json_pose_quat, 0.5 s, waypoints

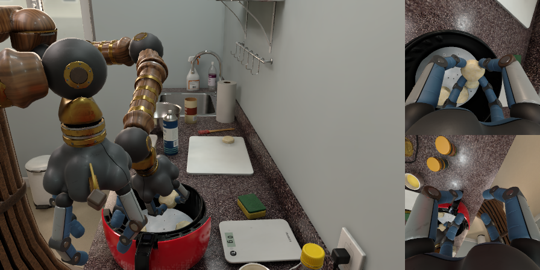R 658 -403 1197, 0 0 -100, -99 17 0, 72, tips 0 -45 179, 46 0 179, 0 46 178, -46 0 179. L 657 -37 1032, 9 54 -83, 14 82 55, 46, tips 0 33 179, 34 0 179, 0 -33 179, -33 0 179. Base. Camera 908 -778 1567, -18 90 -40, 98 20 2
{"right": {"position": [0.658, -0.403, 1.197], "rotation": [0.002, -0.645, 0.764, 0.000], "gripper": 0.072, "thumb": [0.000, -0.045, 0.179], "index": [0.046, 0.000, 0.179], "middle": [0.000, 0.046, 0.178], "ring": [-0.046, 0.000, 0.179]}, "left": {"position": [0.657, -0.037, 1.032], "rotation": [0.022, 0.079, 0.954, 0.287], "gripper": 0.046, "thumb": [0.000, 0.033, 0.179], "index": [0.034, 0.000, 0.179], "middle": [0.000, -0.033, 0.179], "ring": [-0.033, 0.000, 0.179]}, "base": [0.000, 0.000, 0.000]}

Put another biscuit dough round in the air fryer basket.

{"right": {"position": [0.658, -0.402, 1.198], "rotation": [0.001, -0.645, 0.764, -0.001], "thumb": [0.000, -0.046, 0.179], "index": [0.045, 0.000, 0.179]}, "left": {"position": [0.659, -0.026, 0.973], "rotation": [0.024, 0.079, 0.956, 0.283], "gripper": 0.051, "thumb": [0.000, 0.037, 0.179], "index": [0.038, 0.000, 0.179], "middle": [0.000, -0.037, 0.179], "ring": [-0.037, 0.000, 0.179]}}
